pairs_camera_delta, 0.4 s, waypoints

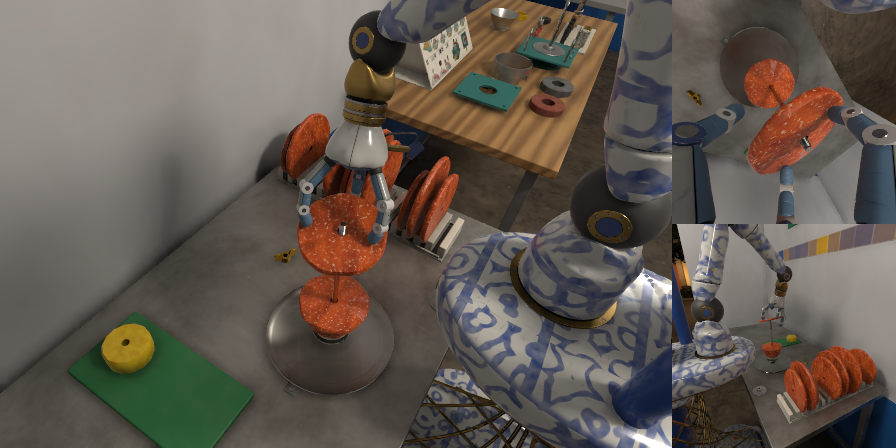R 14 -9 666, -16 90 42, -24 37 -90, 103, tips 0 -58 147, 50 34 146, -50 33 146. Base. Camera 767, 7 -70 -71

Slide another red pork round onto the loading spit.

position x=+0 y=+1 z=+2 rotation rx=+0.7 ry=+0.0 rz=+0.1 grip=-9 thumb thumb_x=+0 thumb_y=-1 thumb_z=+0 index index_x=-1 index_y=-11 index_z=+1 middle middle_x=+2 middle_y=-10 middle_z=+1 | base forward=+0 left=+0 turn_left=+0.0
